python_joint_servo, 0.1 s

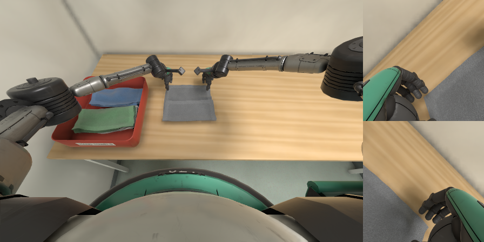R joints 89 30 -118 73 58 -35 62, 621 -143 847, 0 -1 -100, 99 13 0, 44, tips 14 16 124, 22 77 126, 4 74 126, -12 74 122, -28 76 110. L joints 68 25 -84 71 40 -51 53, 619 72 851, 1 0 -100, -99 14 -1, 44, tips 15 -16 124, 21 -76 126, 4 -75 125, -12 -74 121, -28 -78 109. Torso joints 316. Base. Head 0 57. Camera 94 0 1354, 49 0 -87, 0 -100 0
right.servo_j([1.556, 0.520, -2.063, 1.282, 1.006, -0.609, 1.083])
right.gripper.move(0.044)
right.move_thumb(0.014, 0.016, 0.124)
right.move_index(0.022, 0.077, 0.126)
right.move_middle(0.004, 0.074, 0.126)
right.move_ring(-0.012, 0.074, 0.122)
right.move_little(-0.028, 0.076, 0.110)
left.servo_j([1.191, 0.437, -1.473, 1.244, 0.702, -0.890, 0.920])
left.gripper.move(0.044)
left.move_thumb(0.015, -0.016, 0.124)
left.move_index(0.021, -0.076, 0.126)
left.move_middle(0.004, -0.075, 0.125)
left.move_ring(-0.012, -0.074, 0.121)
left.move_little(-0.028, -0.078, 0.109)
torso.move(0.316)
base.move(0.000, 0.000, 0.000)
head.move(-0.001, 0.999)

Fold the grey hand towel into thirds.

right.servo_j([1.550, 0.509, -2.060, 1.253, 1.028, -0.600, 1.058])
right.gripper.move(0.046)
right.move_thumb(0.015, 0.016, 0.124)
right.move_index(0.022, 0.078, 0.126)
right.move_middle(0.004, 0.076, 0.126)
right.move_ring(-0.013, 0.077, 0.122)
right.move_little(-0.028, 0.078, 0.109)
left.servo_j([1.193, 0.408, -1.470, 1.196, 0.711, -0.877, 0.901])
left.gripper.move(0.045)
left.move_thumb(0.015, -0.017, 0.124)
left.move_index(0.021, -0.077, 0.125)
left.move_middle(0.004, -0.077, 0.125)
left.move_ring(-0.013, -0.077, 0.121)
